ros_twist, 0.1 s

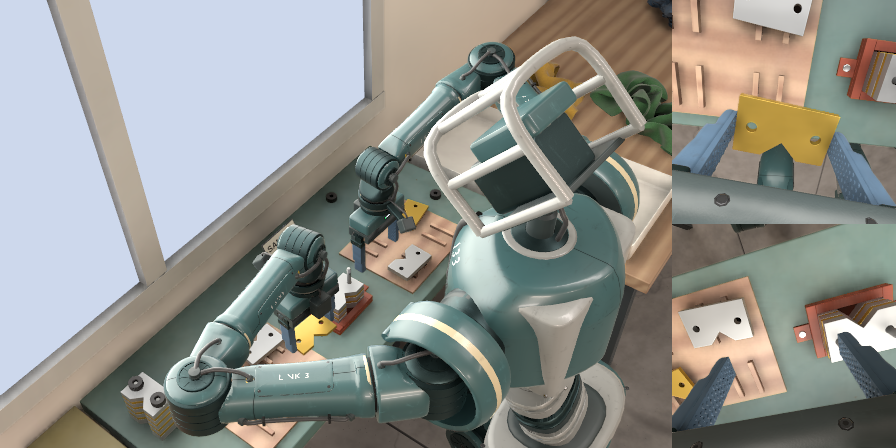R 374 -88 113, 1 1 -100, 4 100 1, 94. L 351 146 123, 0 0 -100, -10 -99 0, 82. Base. Camera -247 761 1220, 46 -54 -70, -79 -62 -4

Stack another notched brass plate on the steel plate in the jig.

right_twist: {linear: {x: -0.055, y: -0.191, z: -0.105}, angular: {x: -0.03, y: 0.03, z: -0.09}}
right_gripper: {position: 0.094}
left_twist: {linear: {x: 0.021, y: -0.162, z: 0.001}, angular: {x: 0.01, y: 0.01, z: 0.11}}
left_gripper: {position: 0.072}
cmd_vel: {linear: {x: 0.000, y: 0.000}, angular: {z: 0.00}}
